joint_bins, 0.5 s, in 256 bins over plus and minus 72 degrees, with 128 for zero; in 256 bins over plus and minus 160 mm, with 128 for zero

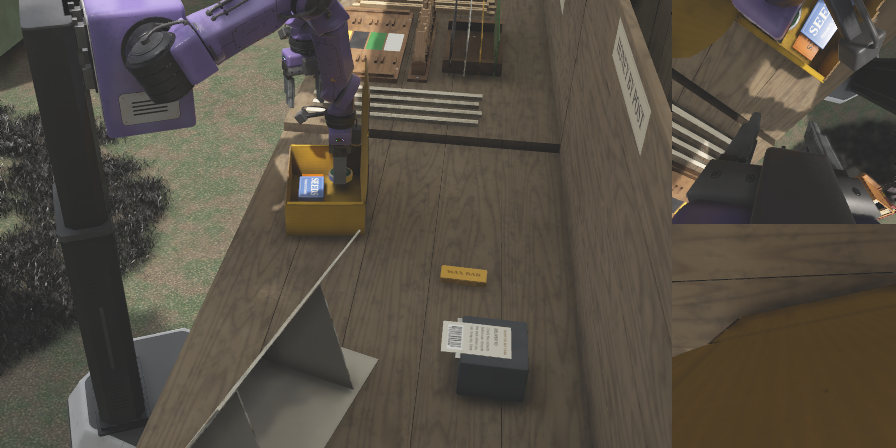R joints 116 -6 26 95 -36 -36 86, 458 -57 42, 0 0 -100, -33 -94 0, 54. L joints 123 24 46 115 -53 -63 3, 423 92 162, 0 0 -100, -100 -6 0, 64. Torso joints 813. Base. Camera -69 -1600 1011, 26 78 -56, 95 -32 0

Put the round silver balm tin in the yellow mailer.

125 127 127 125 128 129 127 188 128 128 128 128 128 128 128 173 128 128 128 128
